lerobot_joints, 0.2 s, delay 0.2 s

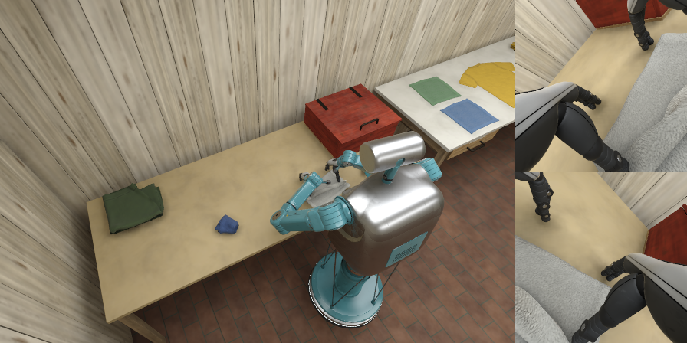R joints 32 18 -45 107 12 -93 47, 455 -100 828, -17 0 -99, 99 0 -17, 96, tips 15 -13 123, 21 106 124, 4 107 125. L joints 42 28 -64 111 14 -80 57, 453 80 824, -2 1 -100, -98 18 2, 96, tips 15 10 123, 21 -106 124, 4 -106 125. Torso joints 319. Base. Camera -389 737 2299, 57 -24 -78, -44 -90 -4
{"right_j1.pos": 32.2, "right_j2.pos": 18.4, "right_j3.pos": -45.0, "right_j4.pos": 107.3, "right_j5.pos": 11.6, "right_j6.pos": -92.9, "right_j7.pos": 47.5, "right_grip.pos": 100, "right_thumb_x.pos": 15.4, "right_thumb_y.pos": -12.5, "right_thumb_z.pos": 122.9, "right_index_x.pos": 21.0, "right_index_y.pos": 105.8, "right_index_z.pos": 124.1, "right_middle_x.pos": 4.1, "right_middle_y.pos": 106.6, "right_middle_z.pos": 125.1, "left_j1.pos": 41.8, "left_j2.pos": 28.2, "left_j3.pos": -64.4, "left_j4.pos": 110.7, "left_j5.pos": 14.1, "left_j6.pos": -79.6, "left_j7.pos": 57.4, "left_grip.pos": 100, "left_thumb_x.pos": 15.0, "left_thumb_y.pos": 10.4, "left_thumb_z.pos": 122.8, "left_index_x.pos": 21.5, "left_index_y.pos": -106.0, "left_index_z.pos": 124.1, "left_middle_x.pos": 4.1, "left_middle_y.pos": -106.4, "left_middle_z.pos": 125.2, "t1.pos": 318.7, "forward.pos": 0.0, "left.pos": 0.0, "turn_left.pos": 0.0}

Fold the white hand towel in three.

{"right_j1.pos": 30.7, "right_j2.pos": 19.2, "right_j3.pos": -46.0, "right_j4.pos": 109.8, "right_j5.pos": 9.2, "right_j6.pos": -92.5, "right_j7.pos": 48.6, "right_grip.pos": 100, "right_thumb_x.pos": 15.2, "right_thumb_y.pos": -12.3, "right_thumb_z.pos": 123.1, "right_index_x.pos": 21.2, "right_index_y.pos": 106.3, "right_index_z.pos": 123.8, "right_middle_x.pos": 4.1, "right_middle_y.pos": 106.9, "right_middle_z.pos": 124.8, "left_j1.pos": 40.9, "left_j2.pos": 28.8, "left_j3.pos": -64.6, "left_j4.pos": 111.8, "left_j5.pos": 13.2, "left_j6.pos": -79.7, "left_j7.pos": 57.9, "left_grip.pos": 97, "left_thumb_x.pos": 15.1, "left_thumb_y.pos": 2.0, "left_thumb_z.pos": 125.3, "left_index_x.pos": 21.4, "left_index_y.pos": -105.9, "left_index_z.pos": 124.3, "left_middle_x.pos": 4.2, "left_middle_y.pos": -105.8, "left_middle_z.pos": 124.8, "t1.pos": 318.6, "forward.pos": 0.0, "left.pos": 0.1, "turn_left.pos": 0.0}
